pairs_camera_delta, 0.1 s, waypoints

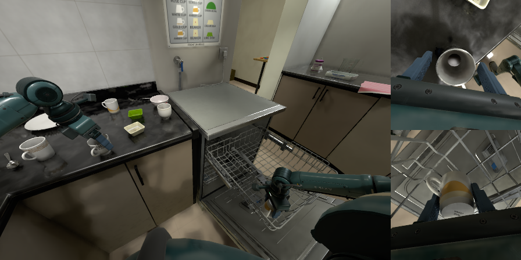R 344 354 592, 9 84 53, 1 -53 85, 57. L -340 43 467, 12 64 76, 89 27 -37, 87. Base. Head -14 37. Camera 1225, 0 -80 -60

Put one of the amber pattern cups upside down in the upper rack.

R: position x=+0 y=+1 z=-1 rotation rx=+0.0 ry=-0.1 rz=+0.1 grip=+14 | L: position x=+0 y=+2 z=+1 rotation rx=+0.1 ry=+0.0 rz=+0.0 grip=-6 | base forward=+0 left=+0 turn_left=+0.0 | head pan=+0.1 tilt=+0.0
